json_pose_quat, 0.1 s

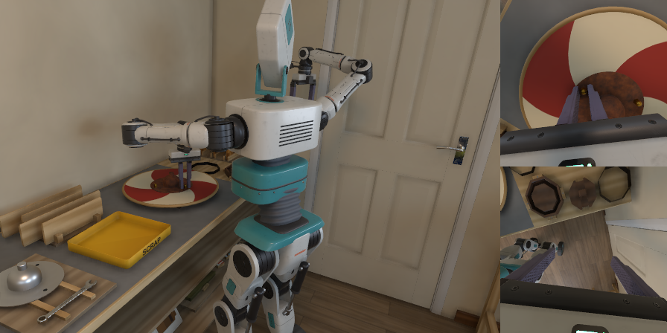R 316 -478 359, 0 0 -100, 0 -100 0, 128. L 441 119 44, 0 0 -100, 30 95 0, 20. Base. Camera -810 904 684, 68 -64 -35, -67 -74 5
{"right": {"position": [0.316, -0.478, 0.359], "rotation": [0.000, -1.000, 0.000, 0.000], "gripper": 0.128}, "left": {"position": [0.441, 0.119, 0.044], "rotation": [0.000, 0.153, 0.988, 0.000], "gripper": 0.020}, "base": [0.000, 0.000, 0.000]}

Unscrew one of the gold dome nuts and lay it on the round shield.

{"left": {"position": [0.441, 0.118, 0.044], "rotation": [0.000, 0.249, 0.968, 0.000], "gripper": 0.000}}
